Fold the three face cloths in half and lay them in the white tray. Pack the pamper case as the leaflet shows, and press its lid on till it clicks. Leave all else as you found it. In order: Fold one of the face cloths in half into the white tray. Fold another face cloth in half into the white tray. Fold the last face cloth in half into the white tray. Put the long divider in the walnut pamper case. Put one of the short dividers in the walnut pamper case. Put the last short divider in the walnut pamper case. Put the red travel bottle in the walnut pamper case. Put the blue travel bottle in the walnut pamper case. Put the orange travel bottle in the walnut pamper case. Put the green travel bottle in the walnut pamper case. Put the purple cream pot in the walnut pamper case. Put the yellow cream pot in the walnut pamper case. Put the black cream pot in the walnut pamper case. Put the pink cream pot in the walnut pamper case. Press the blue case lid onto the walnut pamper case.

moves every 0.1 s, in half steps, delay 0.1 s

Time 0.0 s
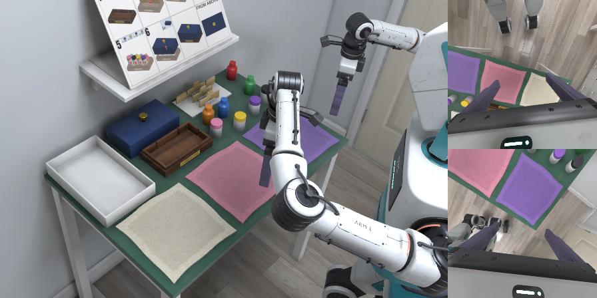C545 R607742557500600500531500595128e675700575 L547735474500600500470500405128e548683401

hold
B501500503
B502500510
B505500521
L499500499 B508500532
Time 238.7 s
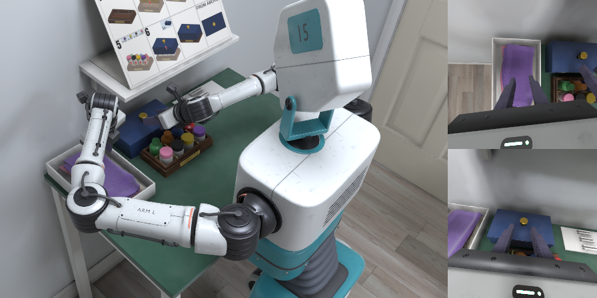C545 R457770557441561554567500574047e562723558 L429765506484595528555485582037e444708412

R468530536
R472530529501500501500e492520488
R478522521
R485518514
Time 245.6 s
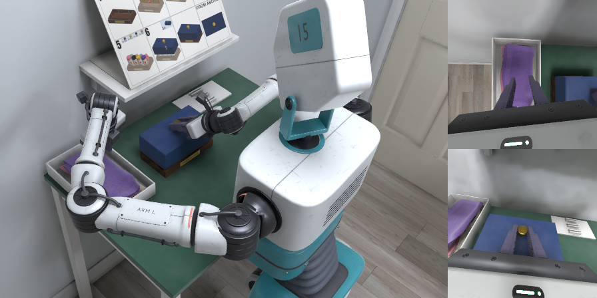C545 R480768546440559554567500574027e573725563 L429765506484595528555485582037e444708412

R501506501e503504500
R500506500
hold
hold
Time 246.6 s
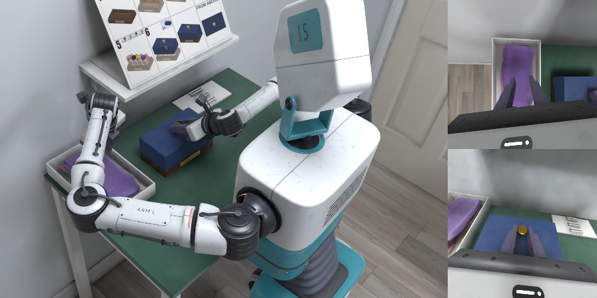C545 R480770546440559555568500574027e573726562 L429765506484595528555485582037e444708412

R501508499
R500510500
R500512500
hold
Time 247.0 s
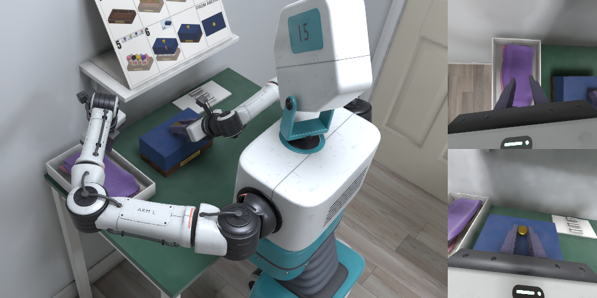C545 R480770546440558555568500574027e573726562 L429765506484595528555485582037e444708412

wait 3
R500514500
hold
R501516501
R501518501
R501518501
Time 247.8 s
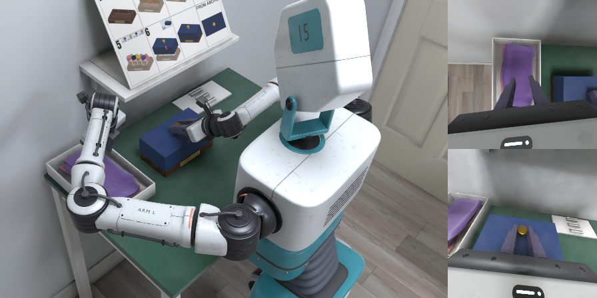C545 R480770546440557555568500574027e573726562 L429765506484595528555485582037e444708412

R499520501
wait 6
R499516501
R499514501
R499510501
R499506501
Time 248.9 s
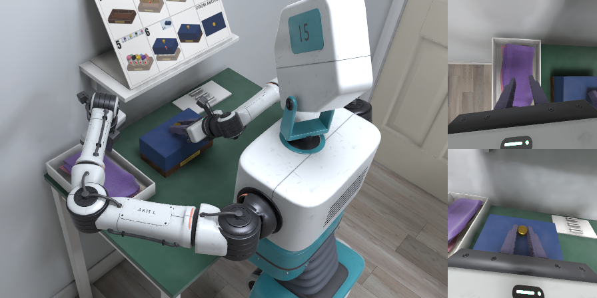C545 R480770546440558555568500574027e573726562 L429765506484595528555485582037e444708412

R499502501
R500500500
R500496500
hold
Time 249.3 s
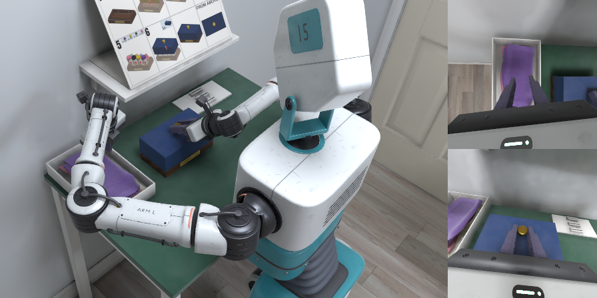C545 R480770546440559555568500574027e573726562 L429765506484595528555485582037e444708412

R500494500
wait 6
R500496500
hold
R500498500
R500500500
R500500500501500501508
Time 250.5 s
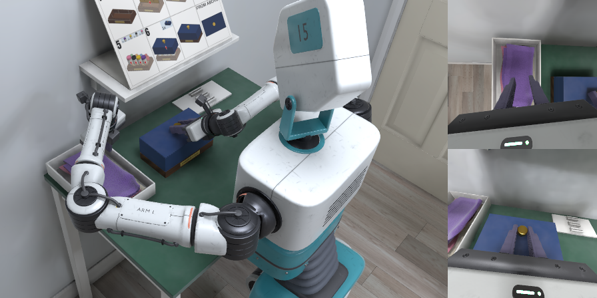C545 R480770546441559554568500574027e573726562 L429765506484595528555485582037e444708412

hold
R500500500500500500524
hold
hold
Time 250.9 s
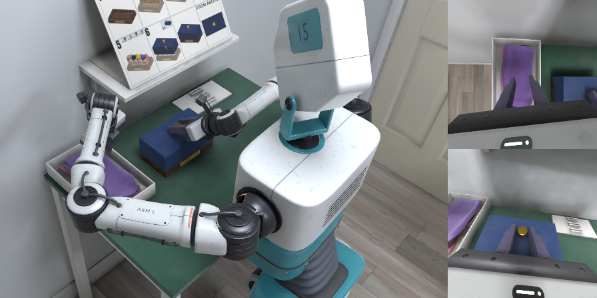C545 R479769546440559555568500574047e573726562 L429765506484595528555485582037e444708412

hold
hold
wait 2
R500502500
hold
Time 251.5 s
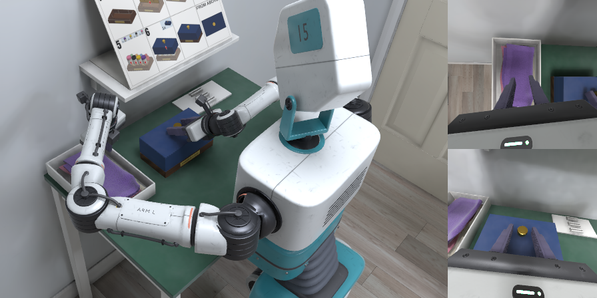C545 R480770546441559555568500574051e573726562 L429765506484595528555485582037e444708412

R500502500
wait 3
R506484497499500499504
R512466492496500496511
R517456486492500491500
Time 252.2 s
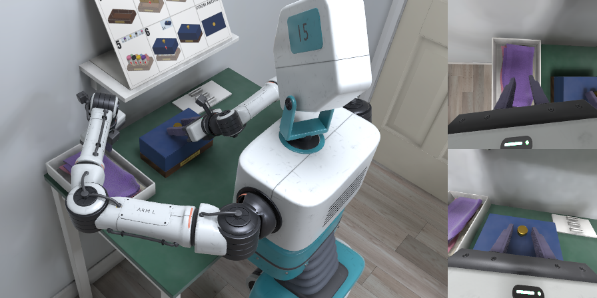C545 R480769546441560554568500574051e573725562 L429765506484595528555485582037e444708412

R525452485489500488514
R538454494488500487500
R554460507486500485504
R563466520486500485500
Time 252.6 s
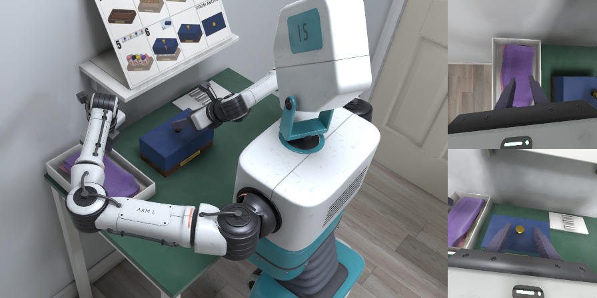C545 R488758544447569548567500574069e577717566 L429765506484595528555485582037e444708412

R566474529486500485500
R563484532486502485500
R560490532489504488500
R557494534490504490500
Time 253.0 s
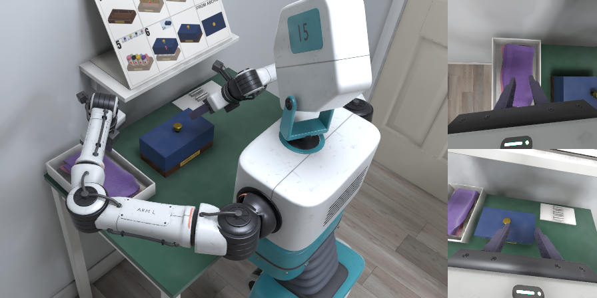C545 R502753550455579541568501573069e592712569 L429765506484595528555485582037e444708412

R557496537492504491500
R557496540492506491500
R558496542493506490500
R554498540495504491500
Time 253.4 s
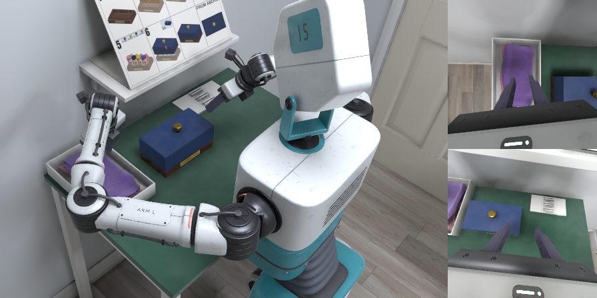C545 R515752558462585537570501571069e607709569 L429765506484595528555485582037e444708412

R547500538493504493500
R536500532495504494500
R525500523496502496500
R514500512
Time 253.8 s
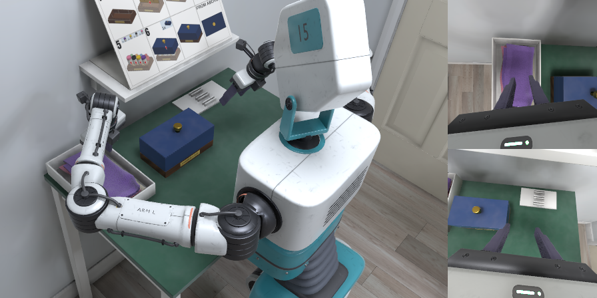C545 R524752566467588534572500569069e616708567 L429765506484595528555485582037e444708412

hold
hold
hold
hold
hold
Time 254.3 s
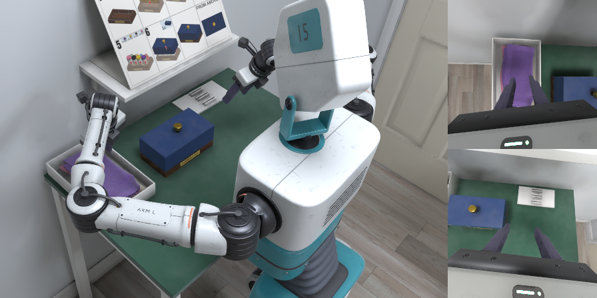C545 R525752567467588534572500569069e617708567 L429765506484595528555485582037e444708412

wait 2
L509504492500500500495
L519508482497502500487
L528514474494506500500
L534518469494508500479
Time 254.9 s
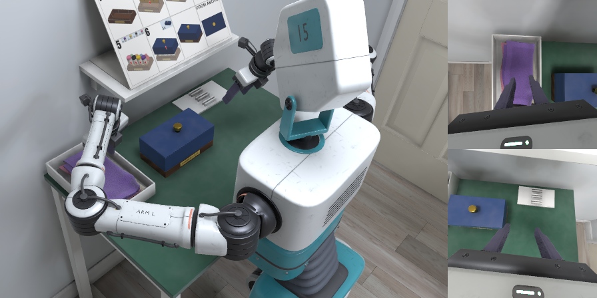C545 R525752567467588534572500569069e617708567 L432767502485595527557486581024e444709409

L534524469494508500500
L532526470494508500500
L532528473494506500500
L531532474494506500497
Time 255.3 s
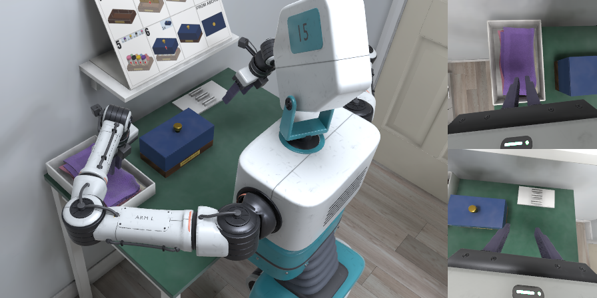C545 R525752567467588534572500569069e617708567 L440773496486596524561490578016e444711405

L529536475496506501500
L526538478497506500500
L523538484496504498500
L517534489497504500500
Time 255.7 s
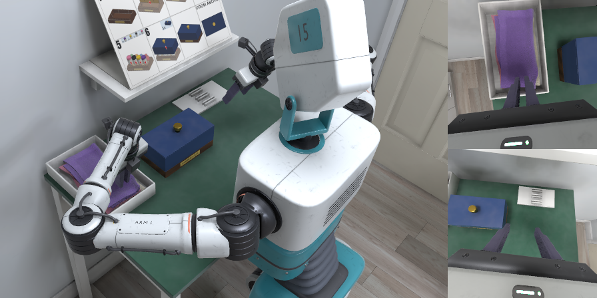C545 R525752567467588534572500569069e617708567 L445781491486597522565492576013e444714402

L514528495
L510520499
L511512506
L511504512
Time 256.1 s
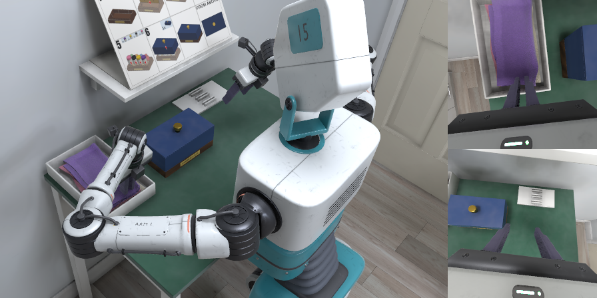C545 R525752567467588534572500569069e617708567 L448786491487597521566493575013e444716403

L511500515
L511500515
L512500513
L512502513
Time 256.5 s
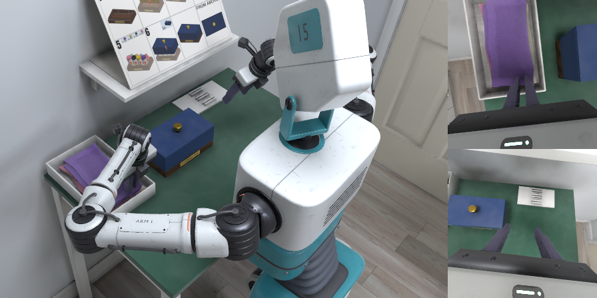C545 R525752567467588534572500569069e617708567 L451786494487597521566493575013e444717406

L512502513
L512504513
L512504513
L511504512
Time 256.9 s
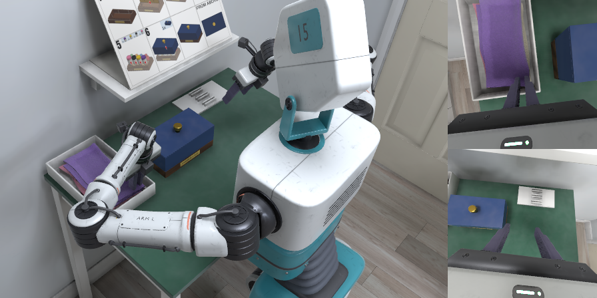C545 R525752567467588534572500569069e617708567 L454786497487597521566493575013e445718410

L507502507
L503500503500500500497
hold
hold
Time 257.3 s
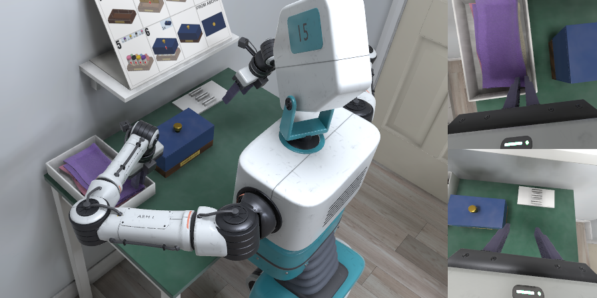C545 R525752567467588534572500569069e617708567 L455787498486597521565493575013e445718411

L500500500500500500508
hold
hold
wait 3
L500484500
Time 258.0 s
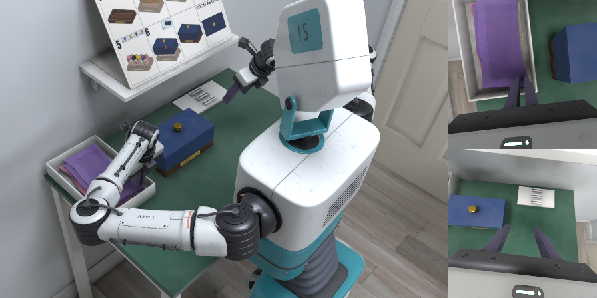C545 R525752567467588534572500569069e617708567 L455787498486597521565493575011e445718411

L501464499500500500507
L502448496e495470494
L502442490500500500510
L497440476
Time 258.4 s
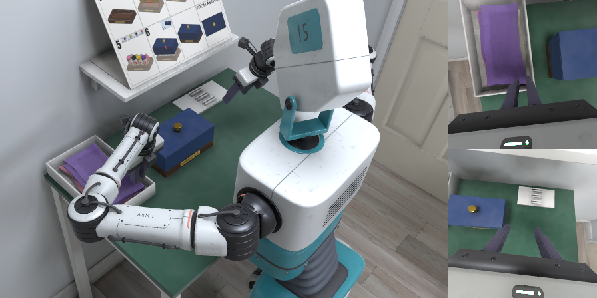C545 R525752567467588534572500569069e617708567 L455778497486597522566493575027e444714410

R497498500 L491442462499500499510
L486448453
R500500500 L485454449500500500508
L486458447
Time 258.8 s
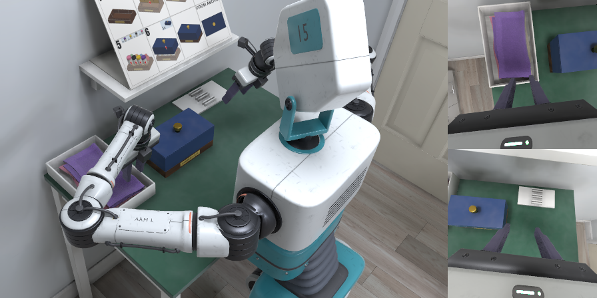C545 R525751567467588534572500569069e617708567 L452764487487597522565492575046e443707400

L488464446500500500507
L486468444
L485470443499500499508
L485472440
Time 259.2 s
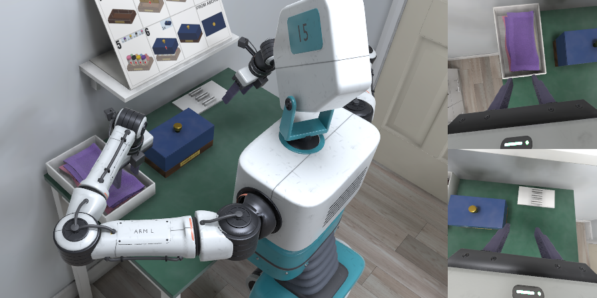C545 R525751567467588534572500569069e617708567 L449757475487597522565492575061e444705387

L485476437499500499506
L486480442
L488486446499500501503
L489492456
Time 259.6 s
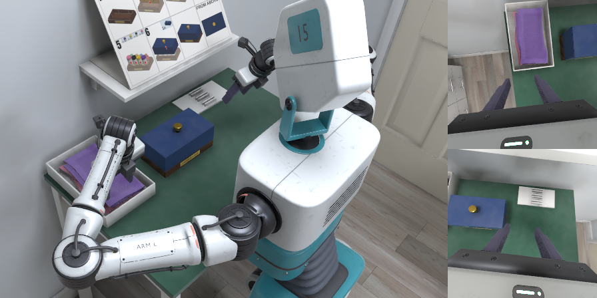C545 R525751567467588534572500569069e617708567 L446752461487597522566492575070e447704374

L493496469
L496498484
hold
L500500500
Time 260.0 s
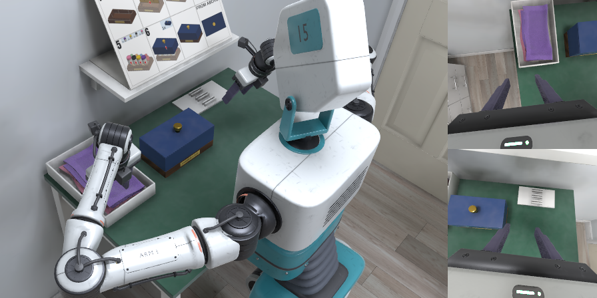C545 R525751567467588534572500569069e617708567 L445752457487597521566492575070e449704370

hold
hold
hold
hold
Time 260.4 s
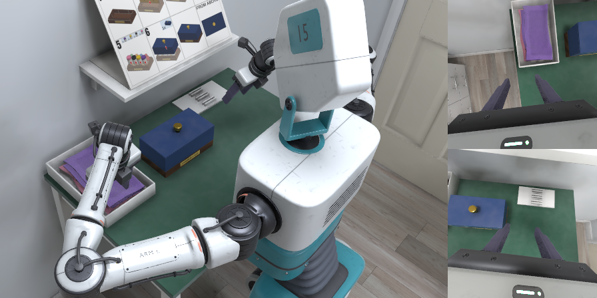C545 R525751567467588534572500569069e617708567 L445752457486597521566493575070e449704370

hold
hold
hold
hold
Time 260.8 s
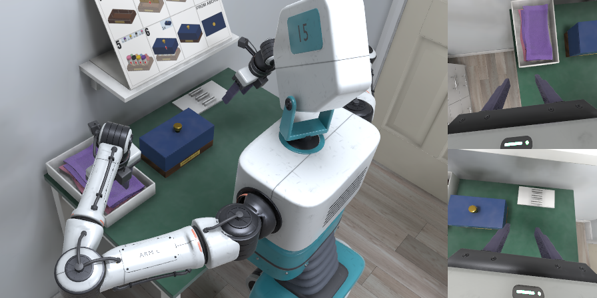C545 R525751567467588534572500569069e617708567 L445752457486597521565493575070e449704370

done
